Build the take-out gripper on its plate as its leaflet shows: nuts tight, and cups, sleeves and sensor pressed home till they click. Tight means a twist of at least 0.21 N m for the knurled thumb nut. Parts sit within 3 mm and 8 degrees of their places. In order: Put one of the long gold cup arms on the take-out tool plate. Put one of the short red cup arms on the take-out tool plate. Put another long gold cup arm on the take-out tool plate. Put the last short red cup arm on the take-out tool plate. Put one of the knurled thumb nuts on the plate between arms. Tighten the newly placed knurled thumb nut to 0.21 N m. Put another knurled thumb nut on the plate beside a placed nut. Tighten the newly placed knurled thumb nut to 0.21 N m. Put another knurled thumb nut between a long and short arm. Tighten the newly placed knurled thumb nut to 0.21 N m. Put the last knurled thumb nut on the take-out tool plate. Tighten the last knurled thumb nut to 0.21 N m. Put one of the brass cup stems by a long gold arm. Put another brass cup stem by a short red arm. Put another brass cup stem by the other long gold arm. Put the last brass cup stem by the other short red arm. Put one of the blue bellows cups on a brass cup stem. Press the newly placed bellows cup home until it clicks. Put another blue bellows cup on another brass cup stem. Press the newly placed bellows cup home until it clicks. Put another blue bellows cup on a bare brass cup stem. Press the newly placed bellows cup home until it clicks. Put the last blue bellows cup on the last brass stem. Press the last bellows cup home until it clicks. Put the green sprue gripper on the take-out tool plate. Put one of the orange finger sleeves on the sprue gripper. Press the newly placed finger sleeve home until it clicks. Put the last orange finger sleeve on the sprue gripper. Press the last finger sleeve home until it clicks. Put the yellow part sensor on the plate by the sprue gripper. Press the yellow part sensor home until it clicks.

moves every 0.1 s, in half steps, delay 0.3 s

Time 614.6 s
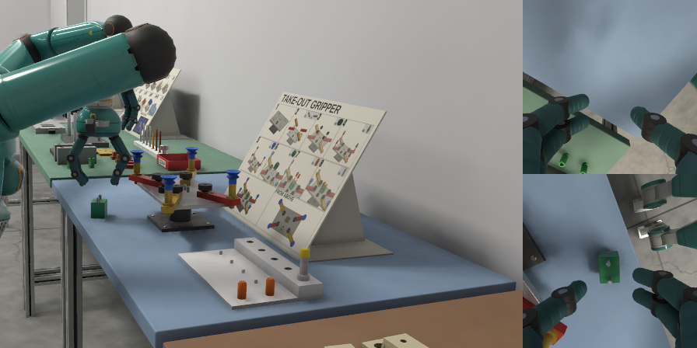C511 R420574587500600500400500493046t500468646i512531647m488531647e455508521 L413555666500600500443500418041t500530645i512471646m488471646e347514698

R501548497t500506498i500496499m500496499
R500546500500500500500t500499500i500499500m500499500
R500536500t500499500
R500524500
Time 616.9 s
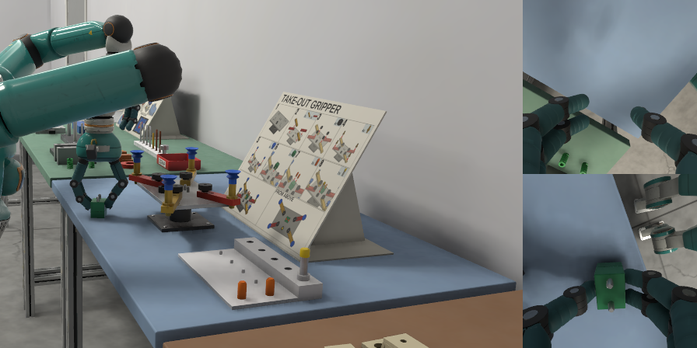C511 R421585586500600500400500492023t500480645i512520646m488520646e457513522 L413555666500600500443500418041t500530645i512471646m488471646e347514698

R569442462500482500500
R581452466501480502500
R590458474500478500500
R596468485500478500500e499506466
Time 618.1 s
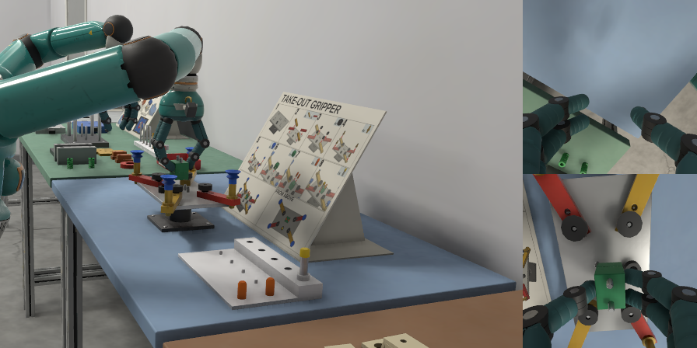C511 R465564579499600500408499460023t500480645i512520646m488520646e458514506 L413555666500600500443500418041t500530645i512471646m488471646e347514698

hold
hold
R500502500
R500504500
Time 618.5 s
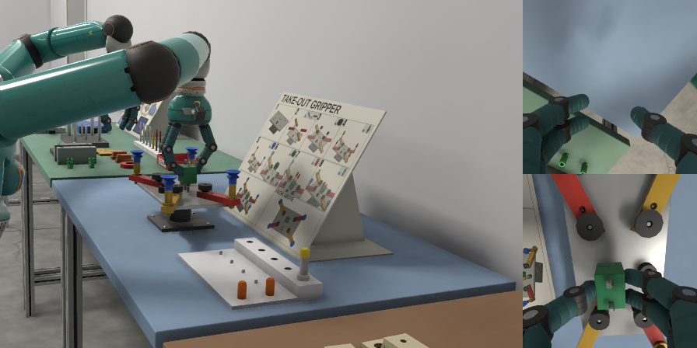C511 R467566580499600500409499459023t500480645i512520646m488520646e458515507 L413555666500600500443500418041t500530645i512471646m488471646e347514698

R500508500
R500510500
R500510500
R500510500
R500512500
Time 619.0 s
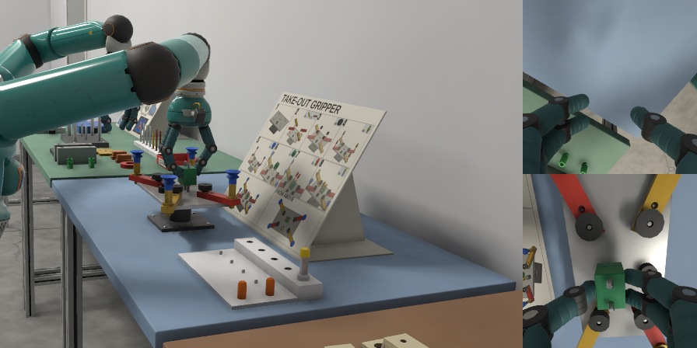C511 R467567580499600500409500459023t500480645i512520646m488520646e458515507 L413555666500600500443500418041t500530645i512471646m488471646e347514698

R500512500
R498512501e500500500
R498510501e500500500
R500506500
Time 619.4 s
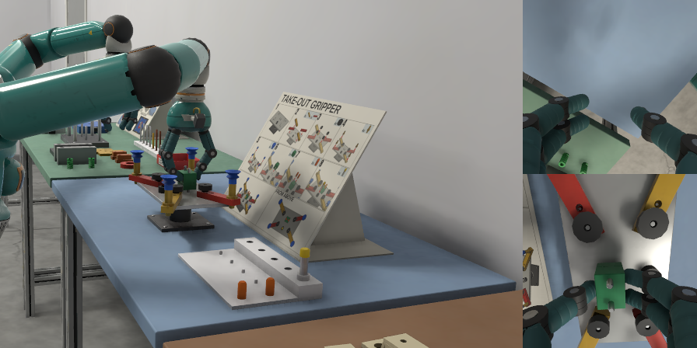C511 R467569580499600500409500459023t500480645i512520646m488520646e459517506 L413555666500600500443500418041t500530645i512471646m488471646e347514698

hold
R500500500
hold
hold
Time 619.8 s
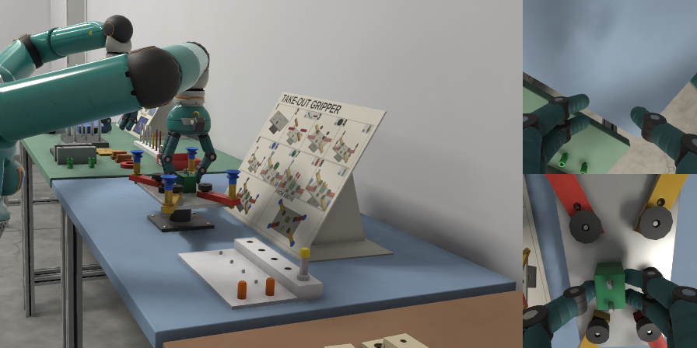C511 R466570580499600500409500459023t500480645i512520646m488520646e459517506 L413555666500600500443500418041t500530645i512471646m488471646e347514698

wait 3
Rt500508497i500493498m500493498
Rt500501500i500499500m500499500
Rt500499500i500501500m500501500
Rt500498500i500503500m500503500
Rt500497500i500503500m500503500
hold
Rt500498500
Rt500498500i500501500m500501500
R500492500t500494500i500505500m500505500
R500476500
R500460500
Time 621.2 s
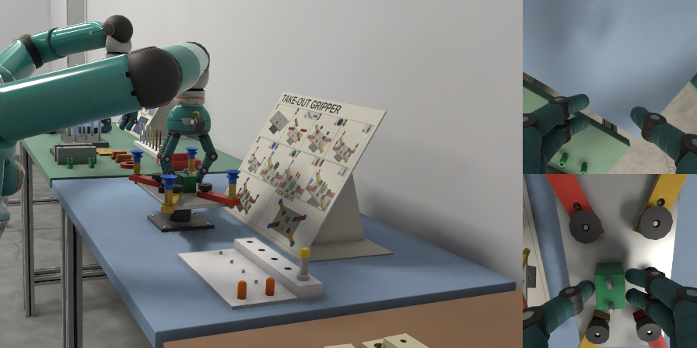C511 R466570580499600500409500459031t500476645i512524646m488524646e459517506 L413555666500600500443500418041t500530645i512471646m488471646e347514698

R501454497
R505452490501502502500t500504500i500496500m500496500
R512450473500506500500
R521454451500512500500e488476458
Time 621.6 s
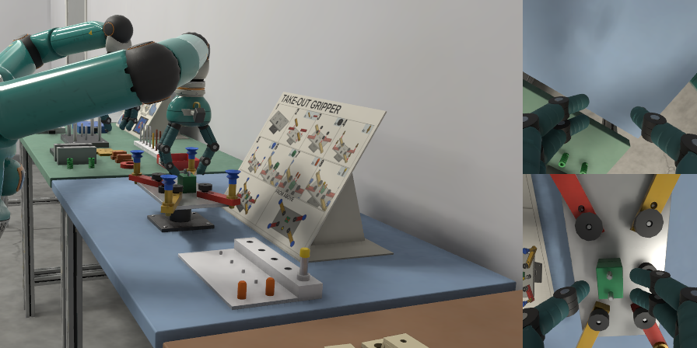C511 R466563580499600501409500459041t500470645i512528646m488528646e458514507 L413555666500600500443500418041t500530645i512471646m488471646e347514698

R529468425500516500500t500504500i500496500m500496500
R536484408498520501500t500501500i500499500m500499500
R541498402498522501500t500506498i500496499m500496499
R541506404500524500500t500501500i500500501m500500501e480506422
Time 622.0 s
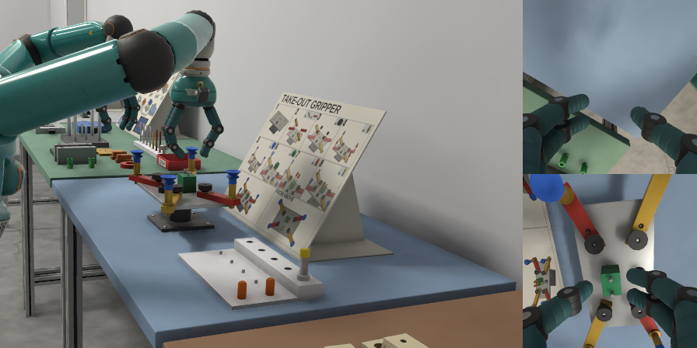C511 R470555573499600501406500465033t500474645i512524646m488524646e457510502 L413555666500600500443500418041t500530645i512471646m488471646e347514698

R541512402500526500500t500506498i500496499m500496499
R541516402500528500500t500499502i500499501m500499501
R541522404498530501500t500502500i500497499m500497499
R540526404497530499500t500498502i500500501m500500501
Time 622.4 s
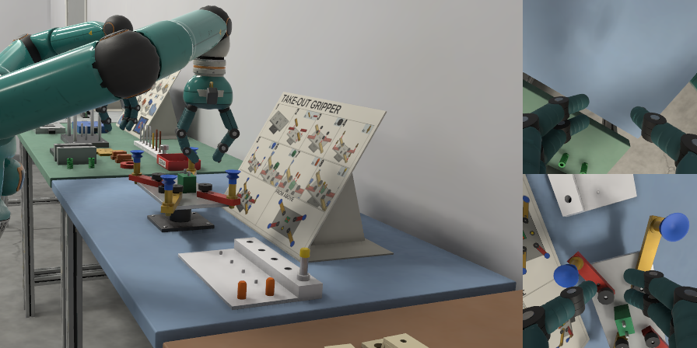C511 R478555552499600501402499481027t500478644i512522646m488522646e453511486 L413556666500600500443500418041t500530645i512471646m488471646e347514698

R540526404497530499500e471508444
R540528404500528500500
R538528407500528500500
R540532406500528500500
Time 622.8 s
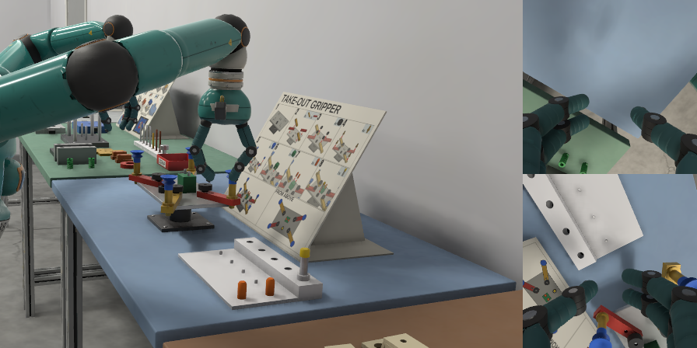C511 R487559531499600500400499503025t500479645i512520646m488520646e448515471 L413555666500600500443500418041t500530645i512471646m488471646e347514698

R540532406499528498500
R538534407497526499500
R536536408498524501500
R538538411500522500500e485508482
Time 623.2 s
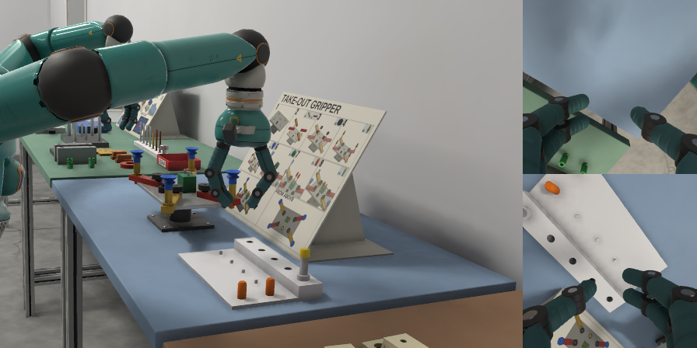C511 R495566511499600501403499524026t500478646i512521647m488521647e443517461 L413555666500600500443500418041t500530645i512471646m488471646e347514698

R536538414499520498500e489508485
R530534427499516498500e495506491
R521530444500510500500e498508494
R514522466
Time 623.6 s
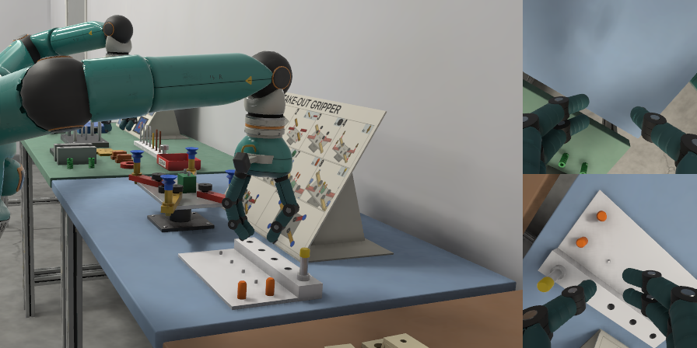C511 R503574491499600500409499541026t500478646i512521647m488521647e439520456 L413555666500600500443500418041t500530645i512471646m488471646e347514698

R508512485
hold
hold
hold
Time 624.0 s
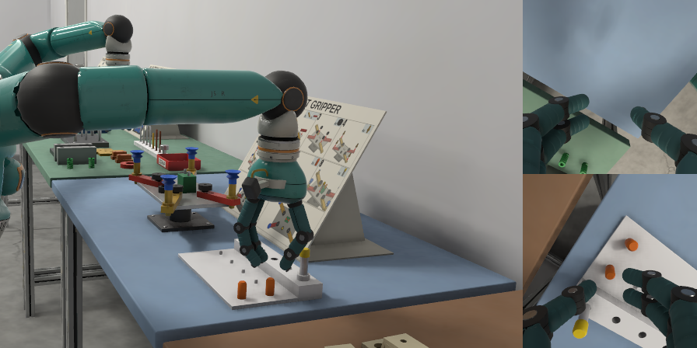C511 R508579481499600501411499546026t500478646i512521647m488521647e439522455 L413555666500600500443500418041t500530645i512471646m488471646e347514698

R500518500499502498500t500503499i500498499m500498499
R499536503t500506498i500496499m500496499
R498538501t500502499i500499499m500499499
R500526500t500504499i500497499m500497499
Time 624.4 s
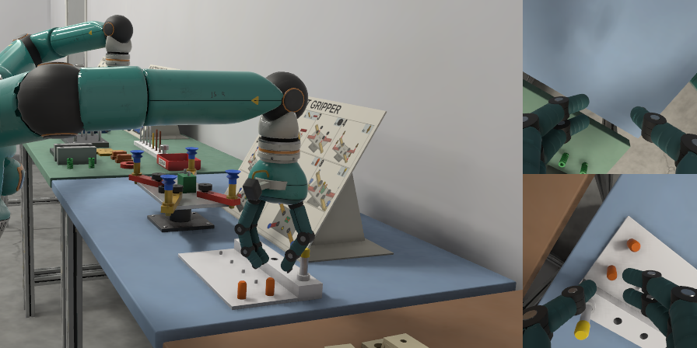C511 R508580481500600500411500546026t500478646i512521647m488521647e439522455 L413555666500600500443500418041t500530645i512471646m488471646e347514698

R500514500t500500501i500499501m500499501
Rt500501500i500499500m500499500
Rt500504499i500497500m500497500
R500500500t500501500i500499500m500499500
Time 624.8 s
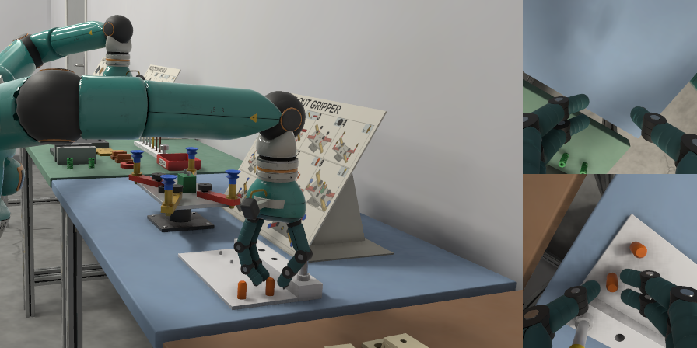C511 R508586481500600500412500547019t500482645i512518646m488518646e438524454 L413555666500600500443500418041t500530645i512471646m488471646e347514698

Rt500503499i500497499m500497499
Rt500502501i500496501m500496501
Rt500503501
Ri500497501m500497501
Rt500504501i500495500m500495500
Rt500505500i500494500m500494500
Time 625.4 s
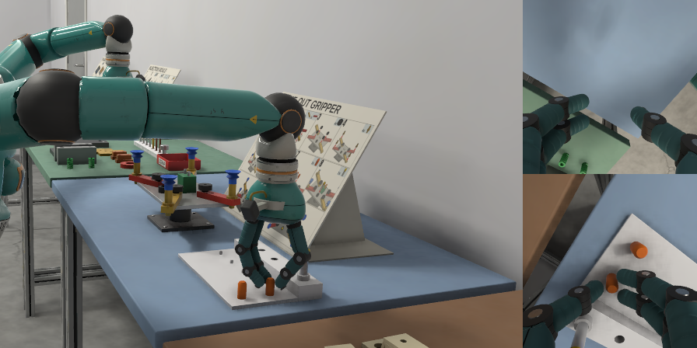C511 R508587481500600500412500547012t500486645i512514646m488514646e439524454 L413555666500600500443500418041t500530645i512471646m488471646e347514698

Rt500505500i500494500m500494500
Rt500500499i500494500m500499500
Rt500504498i500498498m500497498
Rt500507496i500496497m500495497
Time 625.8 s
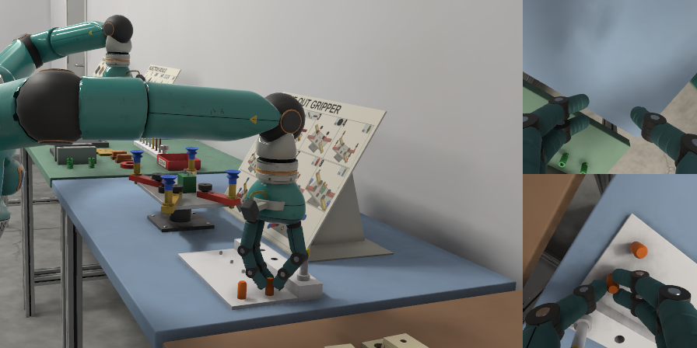C511 R508587481500600500412500547003t500489646i512509647m488509647e439524454 L413555666500600500443500418041t500530645i512471646m488471646e347514698

Rt500507497i500498498m500496498
Rt500505498i500498499m500497499
hold
hold
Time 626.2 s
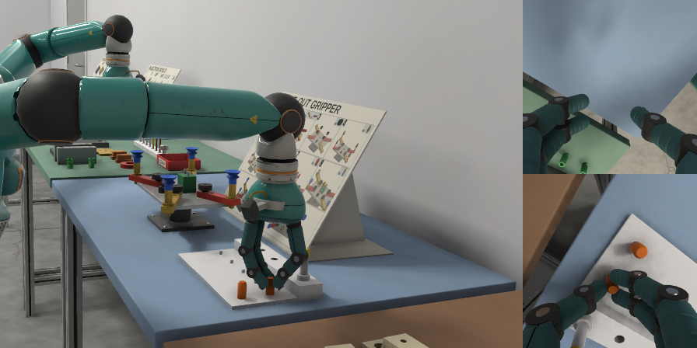C511 R508587481500600500412500547002t500490645i512508646m488509647e439524454 L413555666500600500443500418041t500530645i512471646m488471646e347514698

R500486500
R499470503
R492456520m500496498
R484450539i500497499
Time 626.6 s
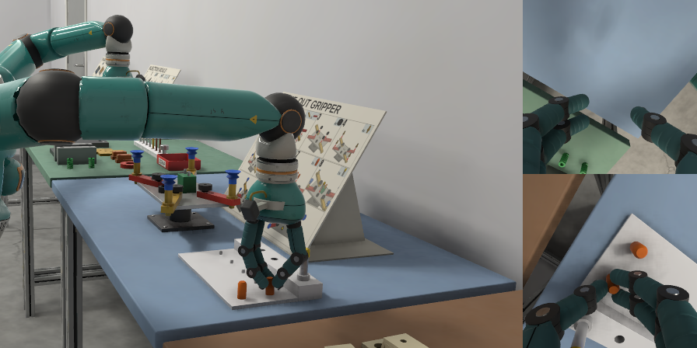C511 R508586481500600500412500547002t500490645i512508646m488509647e439524454 L413555666500600500443500418041t500530645i512471646m488471646e347514698

R475450563
R468454580
R463460591t500505499e510482518
R462466593e514482523
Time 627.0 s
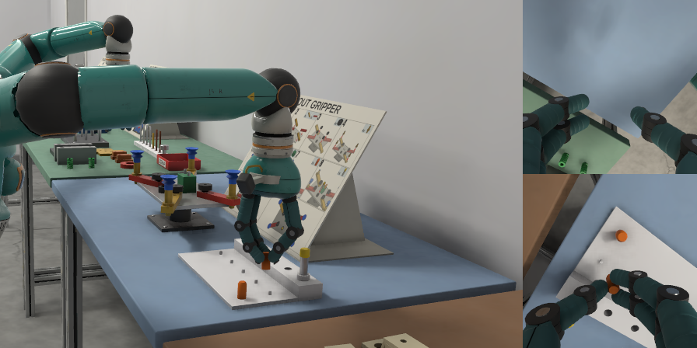C511 R505577487500600500412500547002t500490645i512508646m488509647e438522454 L413555666500600500443500418041t500530645i512471646m488471646e347514698

R461470598e520486529
R459472598t500505498m500495499e524488534
R459474598e526486540
R461476598m500495498e527488544
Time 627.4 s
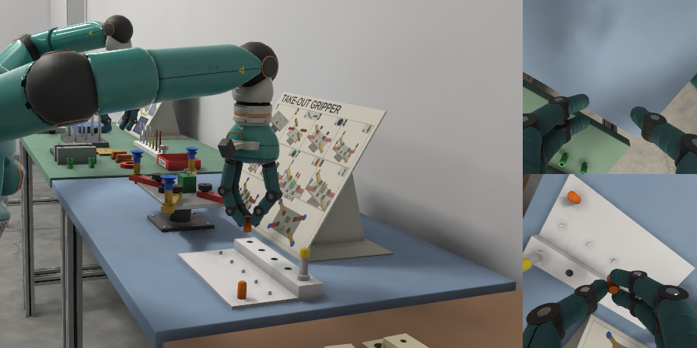C511 R496568509501600500412501547002t500490646i512508647m488509647e441518459 L413555666500600500443500418041t500530645i512471646m488471646e347514698

R459480598e527484548
R459482598
R459482598
R459484598
